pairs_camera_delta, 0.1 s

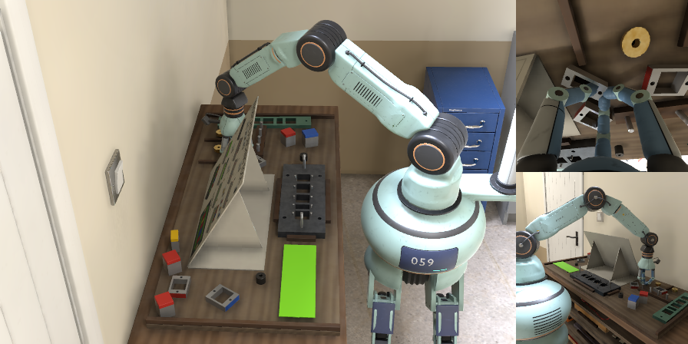R -67 -50 2092, 3 82 57, 70 -42 57, 5, tips 0 -15 145, 6 7 142, -5 7 142. Base. Camera 1165, -3 -83 -56

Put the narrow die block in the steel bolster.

position x=+0 y=-13 z=-9 rotation rx=+0.0 ry=+0.0 rz=+0.0 grip=-3 thumb thumb_x=+0 thumb_y=+18 thumb_z=-10 index index_x=-16 index_y=-13 index_z=-13 middle middle_x=+15 middle_y=-13 middle_z=-12 | base forward=+0 left=+0 turn_left=+0.0
